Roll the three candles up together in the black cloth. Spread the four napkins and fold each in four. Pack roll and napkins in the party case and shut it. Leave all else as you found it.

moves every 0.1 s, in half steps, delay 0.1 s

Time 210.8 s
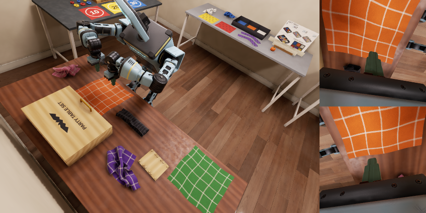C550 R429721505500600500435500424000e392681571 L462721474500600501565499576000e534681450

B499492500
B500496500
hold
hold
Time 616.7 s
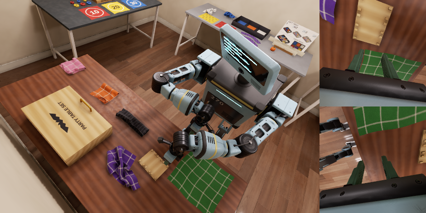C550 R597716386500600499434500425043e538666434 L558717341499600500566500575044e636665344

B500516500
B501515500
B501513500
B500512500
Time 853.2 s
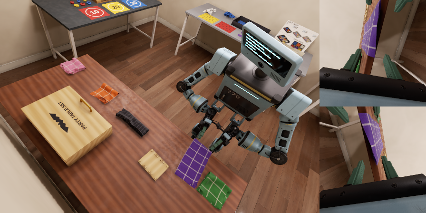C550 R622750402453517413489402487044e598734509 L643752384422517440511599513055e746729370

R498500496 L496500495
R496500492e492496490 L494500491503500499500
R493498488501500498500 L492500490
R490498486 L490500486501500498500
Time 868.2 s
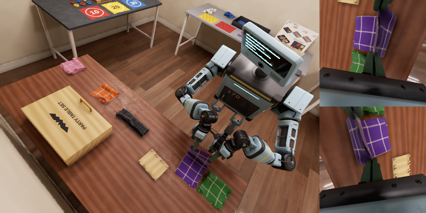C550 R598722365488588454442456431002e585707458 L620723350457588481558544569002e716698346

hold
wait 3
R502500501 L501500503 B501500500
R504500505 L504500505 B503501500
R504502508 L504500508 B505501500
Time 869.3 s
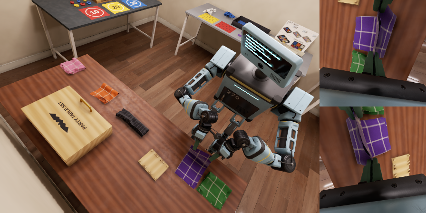C550 R598722365488588454442456431002e584708456 L620723351457588480558544568002e715698344

R511500522 L511502522 B512503500
R512502525 L512500525 B513503500
R514502526 L514500526 B514503500
R514500529 L514500529 B515504500
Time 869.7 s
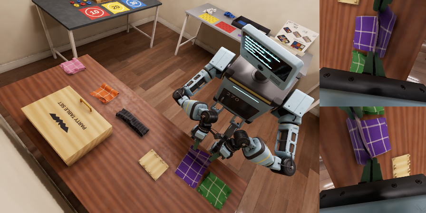C550 R598722365488588454442456431002e580711454 L620723351457588480558544568002e713700339

R515500527501500498500 L514502529 B516504501
R515500527 L515502527 B516504501
R516500530 L514500529 B516503500
R516500530 L514500529 B515503500
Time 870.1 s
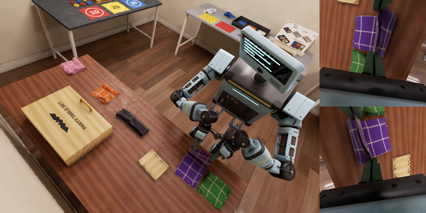C550 R598722365488588454442456431002e577712451 L620723351457588480558544569002e711701334

R514500529 L513500531 B515504500
R515502527 L514500529 B515504500
R514502526 L515500525 B514503500
R510500524 L511502522e501498498 B513503500
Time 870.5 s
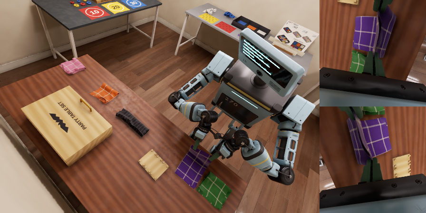C550 R598722365488588454442456431002e573714448 L620723351457588480558544569002e707703328

R510498524 L510500524500502500500e501498498 B512503500
R511500520 L511498520 B510502500
R510502517 L510500517 B509502501
R507500514 L506500516 B508502500
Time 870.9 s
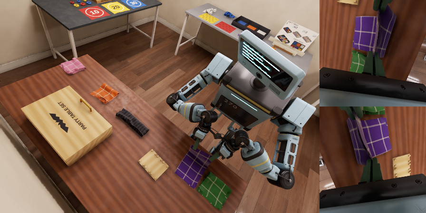C550 R598722365488588454442456431002e571715447 L620723351456588481558544568002e705703324

R505500511 L505500511 B506502500
R504500508 L504500508 B504501500
B502500500
hold
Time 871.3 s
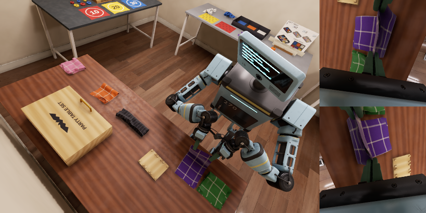C550 R598722365488588454442456431002e570716445 L620723351457588481558544568002e704703322

hold
hold
R499502497501500498500 L499502497501500498500
R496502495504500498500e491486496 L496502495504500498500
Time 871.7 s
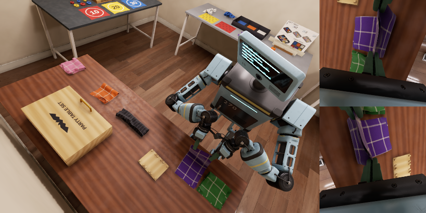C550 R598722366488588454442456431002e570716445 L620723351457588481559544568002e704703322

R494504491506500495500e486480493 L494504491506500495500
R492506487508500491500e485478490 L492506487510500492500
R490508483511500491500e485474487 L488508485511500491500
R487506479512500489500e482468483 L488506482512500489500
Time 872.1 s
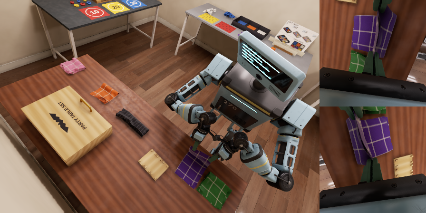C550 R597723364492590458440462429002e567713444 L619724349460590485560538570002e703703322

R486508478513500487500e488474482 L489508480512500489500
R485510480513500487500e491476482 L487510479514500490500
R487508479512502489500e491472482 L486508481514498490500
R487508479512502489500e495476479 L488508482513498487500
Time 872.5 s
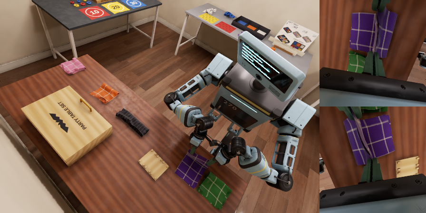C550 R594725359501595468437476426002e564705439 L616726345468595495563525574002e700702322

R487508479512500489500 L488508482513500487500
R486508481514500490500 L487508479514500490500
R486508481514500490500 L488508482513500492500
R489510480511500491500 L490510483512500489500
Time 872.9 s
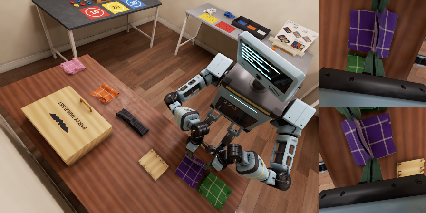C550 R591726354508597478436488424002e565702434 L613728341476597505564512576002e697700323

R488514482511500491500 L488514482512500489500
R488516482511500491500 L487516484511500491500
R488516482511500491500 L488516485510500492500
R490516483510502492500 L490516483510500492500
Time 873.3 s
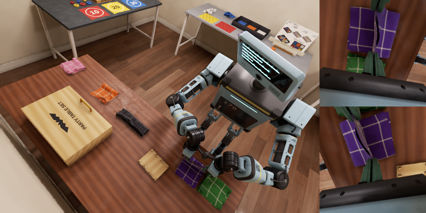C550 R589729351515598486436499424002e567701430 L611731337483598513565501576002e693700323

R488518485510502492500 L490518483511500491500
R488518485511500491500 L488518485510500490500
R487516484511500491500 L488516485508500491500
R490516483508500491500 L490516486510500492500
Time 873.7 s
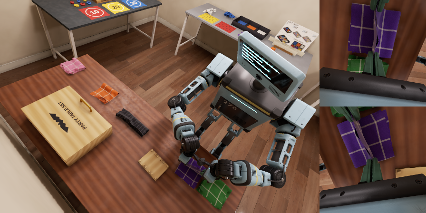C550 R587733347522597494436510424002e569699425 L609734334490597521564490576002e689699325

R490516486507500493500 L492514487510500492500
R492512487506500495500 L493512488507500493500
R494508491505500496500 L494510491505500496500
R496506495504500498500 L496506495504500498500
